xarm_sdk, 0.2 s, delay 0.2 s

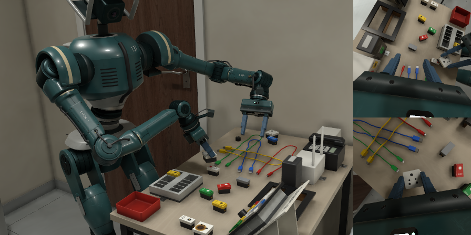R 348 194 94, 25 43 -87, 87 -49 0, 43. L 476 287 170, 20 -57 -79, -94 -34 0, 60. Base. Camera 1262 -824 691, -69 65 -32, 70 71 -6
right.set_servo_cartesian([348.4, 193.5, 93.9, 179.9, -29.9, 60.6])
right.set_gripper_position(332)
left.set_servo_cartesian([476.2, 287.1, 169.5, 179.7, -37.5, -70.1])
left.set_gripper_position(465)
base.move(0.0, 0.0, 0.0)

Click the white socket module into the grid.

right.set_servo_cartesian([367.1, 167.3, 93.5, 179.4, -30.3, 43.0])
right.set_gripper_position(260)
left.set_servo_cartesian([476.3, 287.1, 169.9, 179.7, -37.5, -70.1])
base.move(-0.1, 0.0, 0.0)
